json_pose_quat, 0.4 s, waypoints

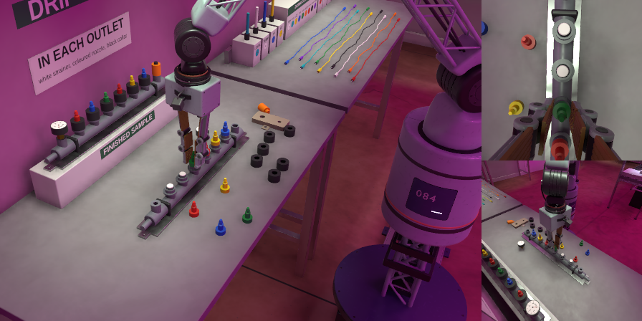R 466 -614 97, 0 0 -100, -10 -99 0, 26. Base. Camera 1437 -4 919, -73 -35 -59, -46 89 4
{"arm": {"position": [0.466, -0.614, 0.097], "rotation": [0.000, 0.999, -0.052, 0.000], "gripper": 0.026}, "base": [0.000, 0.000, 0.000]}

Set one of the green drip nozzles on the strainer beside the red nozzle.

{"arm": {"position": [0.465, -0.614, 0.097], "rotation": [0.001, 0.999, -0.052, 0.001], "gripper": 0.038}}
